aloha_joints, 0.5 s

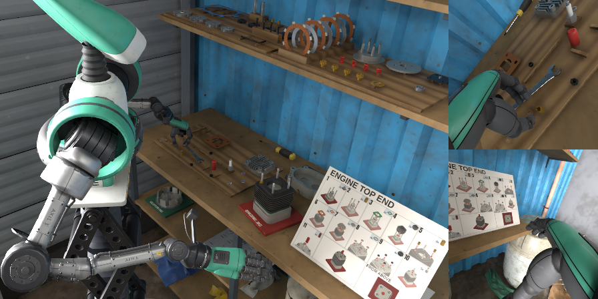R joints -42 36 9 129 -3 -25 67, 383 -293 166, 51 29 -81, 84 -38 39, 96, tips 15 -21 118, 21 115 119, 4 116 120, -12 116 116, -28 111 97. L joints -51 33 37 108 52 -41 -5, 241 533 67, -1 1 -100, -97 -26 0, 26, tips 15 -26 124, 24 -67 125, 6 -67 125, -10 -40 66, -21 -39 59. Torso joints 444. Base. Camera 184 -1098 1038, 13 84 -52, 99 -12 5
[-0.882, 0.583, 0.651, 1.887, 0.916, -0.709, -0.092, 0.27, 0.015, -0.026, 0.124, 0.024, -0.067, 0.125, 0.006, -0.067, 0.125, -0.010, -0.040, 0.066, -0.021, -0.039, 0.059, -0.726, 0.625, 0.158, 2.257, -0.044, -0.444, 1.176, 1.00, 0.015, -0.021, 0.118, 0.021, 0.115, 0.119, 0.004, 0.116, 0.120, -0.012, 0.116, 0.116, -0.028, 0.111, 0.097, 0.444, 0.000, 0.000, 0.000]

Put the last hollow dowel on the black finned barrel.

[-0.818, 0.569, 0.560, 1.810, 0.866, -0.650, -0.100, 0.27, 0.015, -0.026, 0.124, 0.024, -0.067, 0.125, 0.006, -0.068, 0.125, -0.010, -0.040, 0.066, -0.021, -0.039, 0.059, -0.727, 0.625, 0.158, 2.257, -0.045, -0.443, 1.176, 1.00, 0.015, -0.021, 0.118, 0.021, 0.115, 0.119, 0.004, 0.116, 0.120, -0.012, 0.115, 0.117, -0.028, 0.113, 0.096, 0.444, 0.000, 0.000, 0.000]
